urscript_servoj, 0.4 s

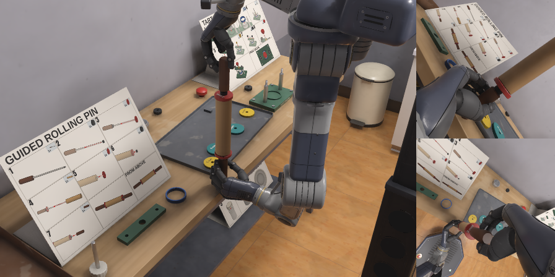R joints -87 91 77 85 -90 -90 2, 389 100 381, -40 -1 -92, 92 1 -40, 25, tips 14 26 124, 24 66 125, 6 67 125, -10 43 56, -22 42 50. L joints -59 -4 1 37 66 87 59, 387 100 65, 88 -45 14, -44 -89 -11, 20, tips 15 -29 124, 21 -64 126, 4 -62 125, -12 -61 121, -28 -59 108. Torso joints 749. Base. Camera -273 969 904, 52 -64 -57, -77 -64 0
servoj([-1.5266, 1.5820, 1.3391, 1.4766, -1.5744, -1.5647, 0.0340]) # right
rq_move(189) # right
set_thumb([0.014, 0.026, 0.124]) # right
set_index([0.024, 0.066, 0.125]) # right
set_middle([0.006, 0.067, 0.125]) # right
set_ring([-0.010, 0.043, 0.056]) # right
set_little([-0.022, 0.042, 0.050]) # right
servoj([-1.0212, -0.0663, 0.0197, 0.6440, 1.1497, 1.5122, 1.0360]) # left
rq_move(203) # left
set_thumb([0.015, -0.029, 0.124]) # left
set_index([0.021, -0.064, 0.126]) # left
set_middle([0.004, -0.062, 0.125]) # left
set_ring([-0.012, -0.061, 0.121]) # left
set_little([-0.028, -0.059, 0.108]) # left
set_torso([0.749])
set_base([0.000, 0.000, 0.0000])

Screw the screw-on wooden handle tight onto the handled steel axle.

servoj([-1.5138, 1.5904, 1.3462, 1.4717, -1.5416, -1.5682, -0.1296]) # right
rq_move(180) # right
set_thumb([0.014, 0.024, 0.124]) # right
set_index([0.024, 0.068, 0.125]) # right
set_middle([0.006, 0.069, 0.125]) # right
servoj([-1.0208, -0.0653, 0.0202, 0.6348, 1.1515, 1.5082, 1.0361]) # left
rq_move(243) # left
set_thumb([0.010, -0.059, 0.112]) # left
set_index([0.020, -0.045, 0.119]) # left
set_middle([0.004, -0.055, 0.122]) # left
set_ring([-0.012, -0.056, 0.120]) # left
set_little([-0.027, -0.058, 0.108]) # left
set_base([0.000, 0.000, -0.0001])
